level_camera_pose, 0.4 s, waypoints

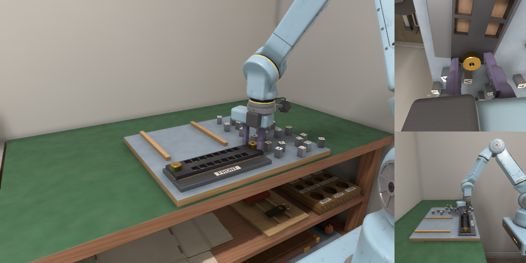R 158 302 666, 0 100 0, -74 0 67, 33. Camera 363, 0 37 93, 100 0 0
R539575416500600500426500567033

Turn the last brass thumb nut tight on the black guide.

R540575419500600500400500492033
